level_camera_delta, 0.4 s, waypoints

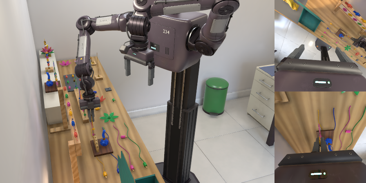R -254 952 1334, 7 97 -23, 95 0 30, 4. L 8 524 1020, 0 100 0, -73 0 68, 110. Base. Camera 1083, 0 50 87, 100 0 0

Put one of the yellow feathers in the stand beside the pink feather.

R502507494500500500496 L500500500500500500500 B500500500
